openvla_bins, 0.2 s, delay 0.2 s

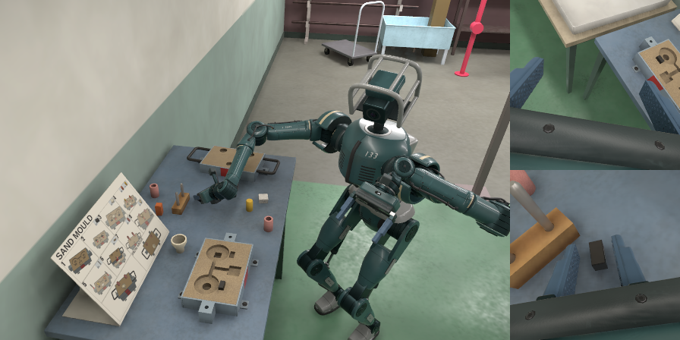R -231 105 1692, -60 14 79, 70 -39 60, 38. L 283 157 1099, -62 78 -13, -66 -42 62, 110. Base. Camera 1067, 1 -83 -56

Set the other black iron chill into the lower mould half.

128 128 129 128 128 128 88 128 128 128 128 128 128 255 128 128 128
